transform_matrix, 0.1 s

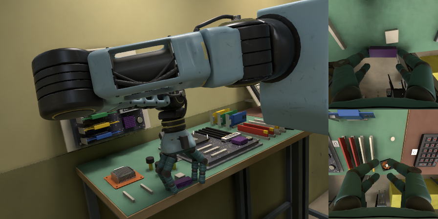R 385 -325 126, 0 0 -100, 0 -100 0, 16, tips 19 -16 131, 19 16 131, -19 16 131, -19 -17 131. L 273 227 18, -17 2 -98, -15 -99 0, 62, tips 19 39 131, 19 -39 131, -19 -39 131, -19 39 131. Base. Camera -227 592 350, 82 -54 -22, -57 -82 -11
right matrix: 1.000 0.002 0.000 0.385 0.002 -1.000 0.000 -0.325 0.000 0.000 -1.000 0.126; gripper: 0.016; thumb: 0.019 -0.016 0.131; index: 0.019 0.016 0.131; middle: -0.019 0.016 0.131; ring: -0.019 -0.017 0.131
left matrix: 0.974 -0.146 -0.173 0.273 -0.145 -0.989 0.022 0.227 -0.174 0.003 -0.985 0.018; gripper: 0.062; thumb: 0.019 0.039 0.131; index: 0.019 -0.039 0.131; middle: -0.019 -0.039 0.131; ring: -0.019 0.039 0.131
base: 0.000 0.000 0.000

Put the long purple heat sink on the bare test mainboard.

right thumb: 0.018 -0.016 0.131; index: 0.019 0.017 0.131; ring: -0.019 -0.016 0.131
left matrix: 0.974 -0.146 -0.173 0.273 -0.145 -0.989 0.023 0.227 -0.174 0.003 -0.985 0.018; gripper: 0.044; thumb: 0.019 0.030 0.130; index: 0.019 -0.025 0.130; middle: -0.019 -0.025 0.130; ring: -0.019 0.025 0.130
